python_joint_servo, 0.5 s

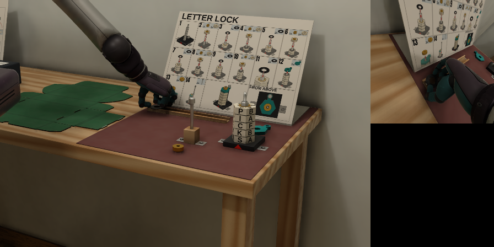R joints 9 63 -45 106 137 25 -69, 451 -388 7, 30 6 -95, 18 -98 0, 19, tips 17 22 107, 17 69 108, 6 44 65, -9 40 58, -21 40 52. Torso joints 745. Base. Camera -1031 -537 465, 95 4 -32, 5 -100 1
arm.servo_j([0.162, 1.108, -0.789, 1.842, 2.398, 0.429, -1.209])
arm.gripper.move(0.019)
arm.move_thumb(0.017, 0.022, 0.107)
arm.move_index(0.017, 0.069, 0.108)
arm.move_middle(0.006, 0.044, 0.065)
arm.move_ring(-0.009, 0.040, 0.058)
arm.move_little(-0.021, 0.040, 0.052)
torso.move(0.745)
base.move(0.000, 0.000, 0.000)

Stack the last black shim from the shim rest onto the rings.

arm.servo_j([0.277, 0.935, -0.775, 1.875, 2.192, 0.351, -1.132])
arm.gripper.move(0.005)
arm.move_thumb(0.018, 0.031, 0.103)
arm.move_index(0.019, 0.058, 0.103)
arm.move_middle(0.006, 0.045, 0.063)
arm.move_ring(-0.010, 0.041, 0.057)
arm.move_little(-0.021, 0.041, 0.051)
base.move(0.000, 0.000, 0.001)
